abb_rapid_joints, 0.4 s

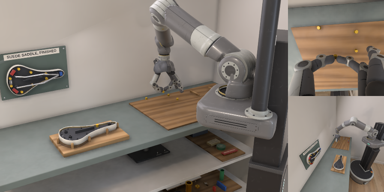R joints 9 59 -46 88 32 64 40, 534 -393 80, 0 0 -100, -62 -79 0, 4, tips 0 -16 158, 30 101 174, 0 11 160, -30 95 176. Torso joints 862. Base. Camera -241 1350 803, 42 -83 -37, -89 -46 -1
MoveAbsJ [9.2,59.2,-46.4,88.1,32.0,64.2,39.5], vmax, fine, tool0;
g_MoveTo 4.2;
Set_thumb [0.0,-16.0,157.9];
Set_index [30.3,100.8,174.0];
Set_middle [0.0,11.5,160.0];
Set_ring [-30.3,95.0,176.3];
Set_torso [861.9];
Set_base [0.0,0.0,0.0];

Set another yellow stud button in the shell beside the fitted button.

MoveAbsJ [2.4,54.8,-47.0,93.8,31.4,62.5,41.1], vmax, fine, tool0;
g_MoveTo 0.3;
Set_thumb [0.0,-10.6,154.7];
Set_index [30.3,99.1,174.9];
Set_middle [0.0,3.2,155.7];
Set_ring [-30.3,94.6,176.5];
